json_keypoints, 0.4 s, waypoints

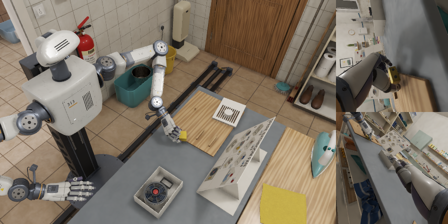R 329 -274 95, 27 27 -92, 66 65 39, 29, tips 55 104 74, 27 143 97, 5 153 102, -17 142 101, -40 123 85. L 486 306 26, 64 42 -65, -55 84 0, 43, tips 15 -7 125, 15 -86 125, 6 -43 74, -10 -40 66, -22 -39 59. Base. Camera 922 -442 1156, -39 56 -74, 81 58 2
{"right": {"points": [296.2, -307.4, 205.3, 312.8, -290.3, 85.1, 345.2, -258.5, 104.2], "thumb": [55.2, 103.9, 74.2], "index": [26.9, 143.3, 96.8], "middle": [4.6, 153.1, 101.6], "ring": [-17.1, 142.0, 101.3], "little": [-40.2, 122.9, 84.9]}, "left": {"points": [409.1, 255.8, 103.6, 468.5, 332.3, 26.2, 502.9, 280.0, 26.3], "thumb": [14.7, -7.0, 124.6], "index": [14.7, -85.8, 125.1], "middle": [6.2, -43.5, 73.8], "ring": [-10.1, -39.9, 65.9], "little": [-21.7, -39.3, 59.5]}, "base": [0.0, 0.0, 0.000]}

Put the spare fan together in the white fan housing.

{"right": {"points": [296.3, -307.2, 205.3, 312.9, -290.2, 85.2, 345.4, -258.3, 104.3], "thumb": [56.1, 103.8, 74.2], "index": [26.5, 142.8, 97.1], "middle": [4.6, 153.1, 101.5], "ring": [-17.4, 145.0, 97.3], "little": [-40.7, 123.8, 84.4]}, "left": {"points": [408.9, 255.8, 103.8, 470.2, 329.5, 26.4, 500.9, 282.9, 26.4], "thumb": [14.7, -11.0, 124.6], "index": [14.7, -79.8, 125.1], "middle": [6.3, -43.5, 73.9], "ring": [-10.2, -40.2, 65.3], "little": [-21.3, -39.1, 59.5]}}
